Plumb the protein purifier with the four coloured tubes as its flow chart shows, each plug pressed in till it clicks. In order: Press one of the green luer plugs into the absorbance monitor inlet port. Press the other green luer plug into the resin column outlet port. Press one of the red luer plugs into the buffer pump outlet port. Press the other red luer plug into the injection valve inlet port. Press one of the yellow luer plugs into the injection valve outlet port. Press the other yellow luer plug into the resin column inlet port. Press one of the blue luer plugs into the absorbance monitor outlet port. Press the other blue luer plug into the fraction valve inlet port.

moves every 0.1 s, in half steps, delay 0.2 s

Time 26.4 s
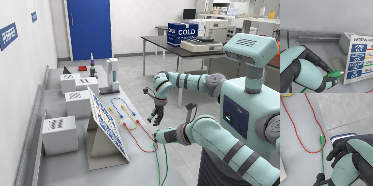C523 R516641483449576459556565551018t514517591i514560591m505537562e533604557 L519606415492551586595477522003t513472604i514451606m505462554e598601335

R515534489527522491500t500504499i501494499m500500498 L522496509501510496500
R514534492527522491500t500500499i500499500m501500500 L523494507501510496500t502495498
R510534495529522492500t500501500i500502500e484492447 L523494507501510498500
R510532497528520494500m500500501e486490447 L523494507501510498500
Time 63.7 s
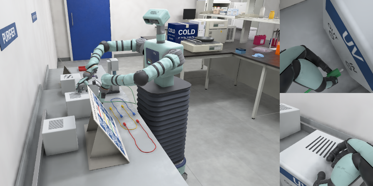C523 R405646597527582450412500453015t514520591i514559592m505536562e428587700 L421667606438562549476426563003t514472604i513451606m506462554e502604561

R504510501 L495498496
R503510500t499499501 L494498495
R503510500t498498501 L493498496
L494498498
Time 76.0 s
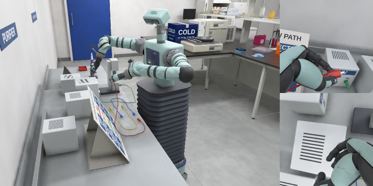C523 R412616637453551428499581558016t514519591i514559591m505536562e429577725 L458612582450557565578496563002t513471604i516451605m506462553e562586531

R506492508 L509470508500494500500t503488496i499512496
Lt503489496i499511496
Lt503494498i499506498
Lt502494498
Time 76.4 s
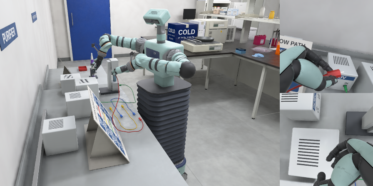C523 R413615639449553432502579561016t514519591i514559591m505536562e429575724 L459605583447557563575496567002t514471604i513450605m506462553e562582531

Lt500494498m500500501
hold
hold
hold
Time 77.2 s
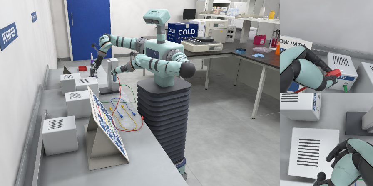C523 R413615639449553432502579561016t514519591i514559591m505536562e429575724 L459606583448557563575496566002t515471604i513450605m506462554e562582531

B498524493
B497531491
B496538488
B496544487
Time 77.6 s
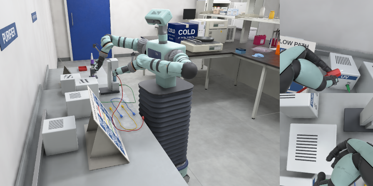C523 R418615633448553433503579561016t514519591i514559591m505536562e436575717 L463605577449557564576496565002t515471604i513450605m506462554e565582522

B495550485
Lt499494499 B495554483
B495559482
B494563482
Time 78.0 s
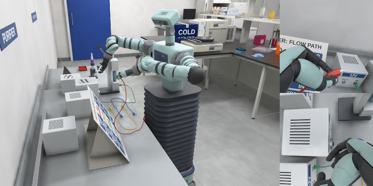C523 R429615621445553436506579561016t514519591i514559591m505536562e451575704 L471605562452557566579496561003t515471604i513450605m506462554e570582503

B494566481
B494568479
B494569479
B494570479
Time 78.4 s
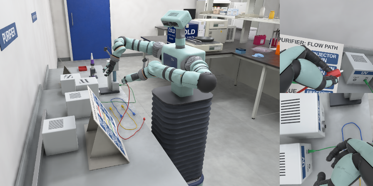C523 R442615603441553439509579560016t514519591i514559591m505536562e469575685 L481606542456557569583496556003t514471605i513450605m506462554e576582477

B494570479
B494569479
B494567479
B494565480
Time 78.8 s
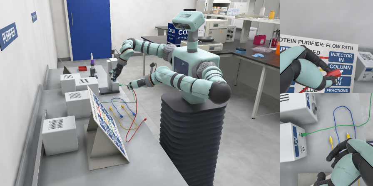C523 R455615583437553443513579560016t514519591i514559591m505536562e488575664 L490606520461557572586496551003t514471605i513450605m506462554e581582449

B494562482
B494558483
B495554484
B496548485
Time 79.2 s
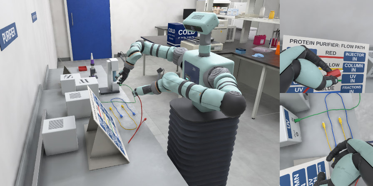C523 R466615565434553447517579559016t514519591i514559591m505536562e503575644 L497606500465557574589496546003t514471605i513450605m506462554e584582424

B496542487
B496536489
B497530491
B498523493
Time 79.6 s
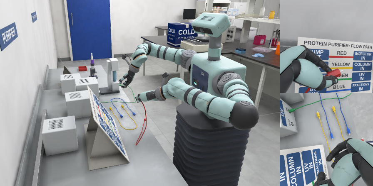C523 R473615552432553450519579558016t514519591i514559591m505536562e513575630 L501606485468557576591496542003t514471605i513450605m506462554e584582406

B499515495
B499508498
hold
hold
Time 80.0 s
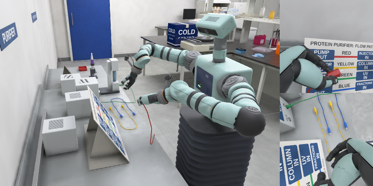C523 R475615547431553451520579558016t514519591i514559591m505536562e517575624 L503606480469557576591496540003t514471605i513450605m506462554e584582400

Lt499493498
hold
hold
hold
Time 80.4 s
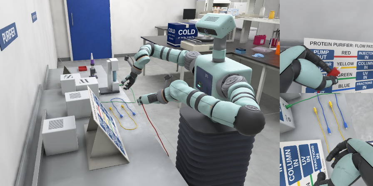C523 R475615547431553451520579558016t514519591i514559591m505536562e517575624 L502606481469557576591496541003t514471605i513450605m506462554e585582399

hold
hold
hold
hold
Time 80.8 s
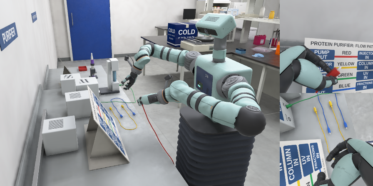C523 R475615547431553451520579558016t514519591i514559591m505536562e517575624 L503606480469557576591496541003t513471605i513450605m506462554e585582399

hold
hold
hold
hold
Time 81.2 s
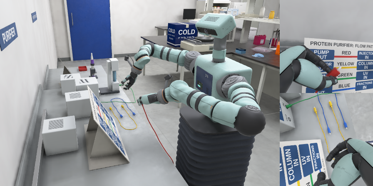C523 R475615547431553451520579558016t514519591i514559591m505536562e517575624 L503606480469557576591496540003t513471605i513450605m506462554e585582399

hold
hold
hold
hold
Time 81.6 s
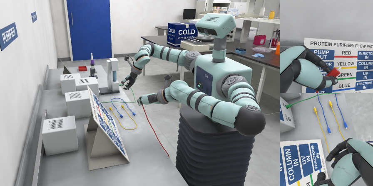C523 R475615547431553451520579558016t514519591i514559591m505536562e517575624 L503606480469557576591496540003t513471605i513450605m506462554e585582399

hold
hold
hold
Lt501493497
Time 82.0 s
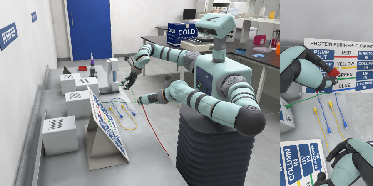C523 R475615547431553451520579558016t514519591i514559591m505536562e517575624 L503606480469557576591496540003t513471605i513450605m506462554e585582399

hold
hold
hold
hold
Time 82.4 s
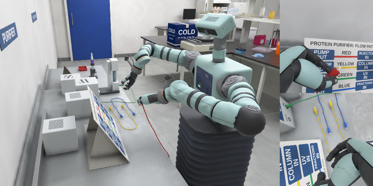C523 R475615547431553451520579558016t514519591i514559591m505536562e517575624 L503606480469557576591496540003t514471604i513450605m506462554e585582399

hold
hold
hold
hold
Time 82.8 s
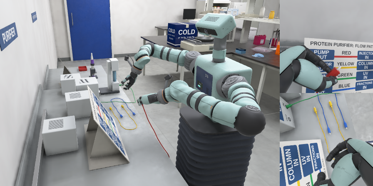C523 R475615547431553451520579558016t514519591i514559591m505536562e517575624 L503606480469557576591496540003t514471604i513450605m506462554e585582399

hold
hold
hold
hold
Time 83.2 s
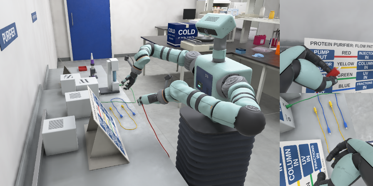C523 R475615547431553451520579558016t514519591i514559591m505536562e517575624 L503606480469557576591496540003t514471604i513450605m506462554e585582399

hold
hold
hold
hold
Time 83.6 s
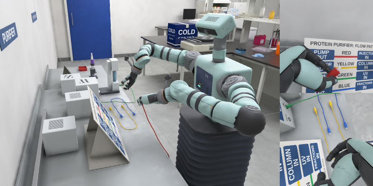C523 R475615547431553451520579558016t514519591i514559591m505536562e517575624 L503606480469557576591496540003t514471604i513450605m506462554e585582399

hold
hold
hold
hold
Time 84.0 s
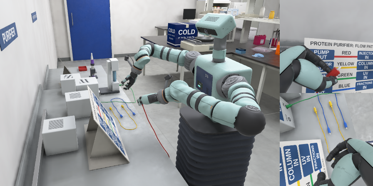C523 R475615547431553451520579558016t514519591i514559591m505536562e517575624 L503606480469557576591496540003t514471604i513450605m506462554e585582399

hold
hold
hold
hold
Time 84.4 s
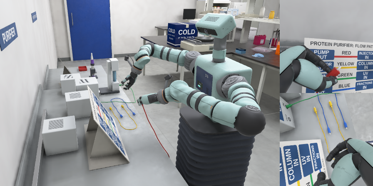C523 R475615547431553451520579558016t514519591i514559591m505536562e517575624 L503606480469557576591496540003t514471604i513450605m506462554e585582399

hold
hold
hold
hold
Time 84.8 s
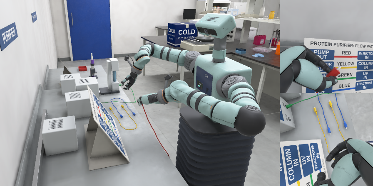C523 R475615547431553451520579558016t514519591i514559591m505536562e517575624 L503606480469557576591496540003t514471604i513450605m506462554e585582399

hold
hold
hold
hold
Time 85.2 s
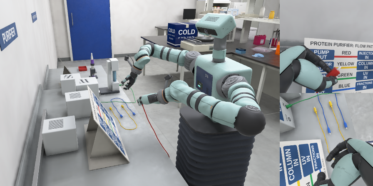C523 R475615547431553451520579558016t514519591i514559591m505536562e517575624 L503606480469557576591496540003t514471604i513450605m506462554e585582399

hold
hold
hold
hold
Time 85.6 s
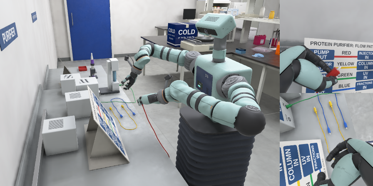C523 R475615547431553451520579558016t514519591i514559591m505536562e517575624 L503606480469557576591496540003t514471604i513450605m506462554e585582399

L508476512503504497500
L516452524509508495500
L522436530512512492500
L523428535514514491500t501492498i501508497
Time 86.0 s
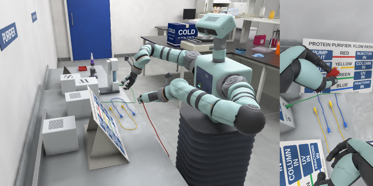C523 R475615547431553451520579558016t514519591i514559591m505536562e517575624 L504601483472555579592493538003t514471604i513450605m506462554e584580400

L524424537514514491500t501491498i501510497
L526426538515514489500t502489497i502511496m500500499
L526426538515514489500t502487496i502512496
L530426538514516491500t502486495i503514495
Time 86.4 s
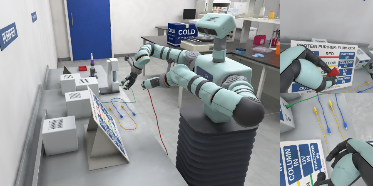C523 R475615547431553451520579558016t514519591i514559591m505536562e517575624 L510585491485548586595482527002t514471604i513450605m506462554e582574401

L538434539513518490500
L547438540511520489500t501486495
L552442542509522488500i501515494
L554444543508524490500
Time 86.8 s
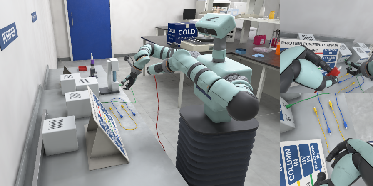C523 R475615547431553451520579558016t514519591i514559591m505536562e517575624 L518570499500540592595472512002t515470604i515450605m506462553e578570403

L553446540508524490500
L553446540507524488500
L553444540507524488500
L551442540509522488500
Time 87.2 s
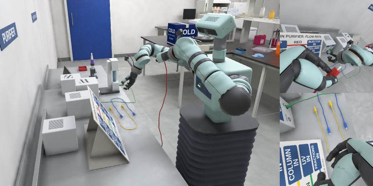C523 R475615547431553451520579558016t514519591i514559591m505536562e517575624 L530558508520534592593463494002t514470604i513450605m506462553e572568407

L541434533510516491500
L528424526509508495500
L516418519510502497500
L506414513510498497500
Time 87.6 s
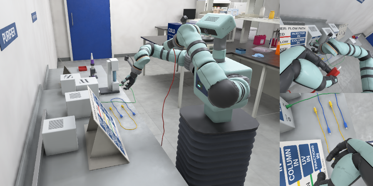C523 R475615547431553451520579558016t514519591i514559591m505536562e517575624 L539544516532527591589458481002t514470604i513450605m506462553e565562412

L501414509510494497500
L499414508510494497500
L501414509509494499500
L501414509509494499500
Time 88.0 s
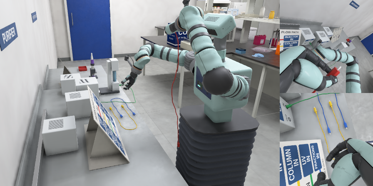C523 R475615547431553451520579558016t514519591i514559591m505536562e517575624 L539525518531520593588457480002t514470604i513450605m506462553e562554418

L501420509509494499500
L502428507509494499500
L502442505
L500454504506496500500
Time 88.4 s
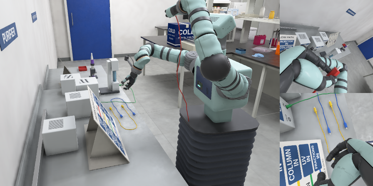C523 R475615547431553451520579558016t514519591i514559591m505536562e517575624 L539507520527515595589457482002t514470604i513450605m506462553e561545424

L481472503506490500500
L462488502506484502500t501488496i502512495
L455494504506482502500t501490497i502511496
L455496504506482502500t501488496i502512496
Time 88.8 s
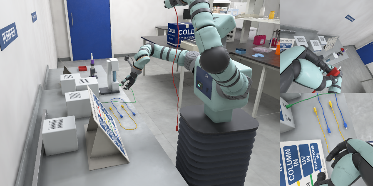C523 R475615547431553451520579558016t514519591i514559591m505536562e517575624 L534501521520511597590458486002t514471604i513450605m506462553e561541427

L455496504506484502500t501490497i502511497
L455496504506482502500t501491497i502510497
L456496502506482502500t500493498i501508497
L456494502505482504500t500491497i501510496
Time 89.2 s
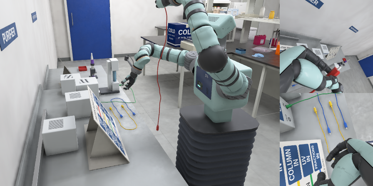C523 R475615547431553451520579558016t514519591i514559591m505536562e517575624 L522500522507508599592460496002t514471604i514450606m506462553e560541429

L455494504505482504500t501492498i501508497
L455496504504482501500t501490497i501509497
L455496504504482501500t502489496i502511496
L455494504506482502500t501487496i502512496
